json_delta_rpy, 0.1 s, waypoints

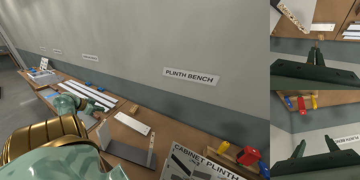R 556 -139 430, 74 35 -57, -42 91 1, 66. L 218 540 297, 73 -1 -68, 3 100 2, 6. Base. Head 49 31. Camera 90 70 703, 57 65 -51, 75 -66 0

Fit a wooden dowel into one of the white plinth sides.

{"right": {"position": {"x": 0.7, "y": -1.8, "z": -0.2}, "rotation": {"roll": -0.2, "pitch": -0.6, "yaw": -0.3}}, "left": {"position": {"x": -26.4, "y": -32.6, "z": 4.5}, "rotation": {"roll": -0.4, "pitch": -0.4, "yaw": -5.2}, "grip": 0.00}, "base": {"forward": -0.1, "left": 0.4, "turn_left": 0.0}, "head": {"pan": -0.6, "tilt": 0.0}}
